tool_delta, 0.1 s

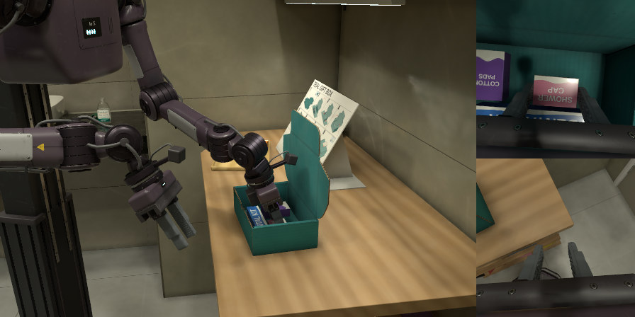R -112 418 724, 50 86 -12, -22 -1 -97, 36. L 85 526 968, 33 94 6, 18 0 -98, 65. Base. Camera 556, -1 34 94, 100 3 0

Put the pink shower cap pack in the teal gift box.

R500500500 L488500498500500500510 B500500500
